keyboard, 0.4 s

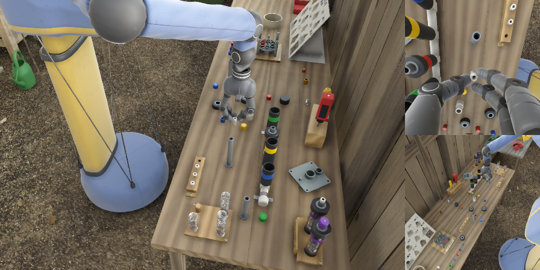R 125 837 950, -2 100 0, -98 -2 20, 3, tips 0 -13 177, 15 16 178, -15 9 177. Base. Camera 1019, 0 70 71, 100 0 0

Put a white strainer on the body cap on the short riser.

> d86 r19 s10 x3
